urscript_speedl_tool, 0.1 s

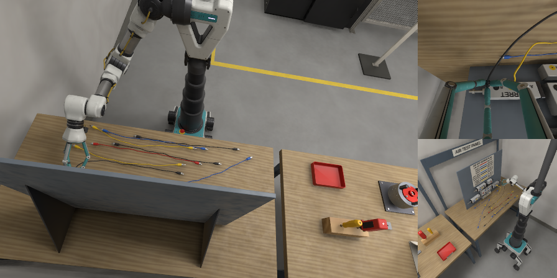R -451 1030 314, -13 68 -72, 80 -36 -48, 12, tips 0 -11 199, 8 8 198, -13 8 199. Base. Camera 1964, 12 89 44, 99 -13 0

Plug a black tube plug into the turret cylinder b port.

speedl(in_tool([-0.023, 0.011, 0.041, -0.12, -0.01, -0.15]), a=5)
rq_move(255)
set_thumb([0.000, 0.000, 0.000])
set_index([0.000, 0.000, 0.000])
set_middle([0.000, 0.000, 0.000])
set_base([0.000, 0.000, 0.00])
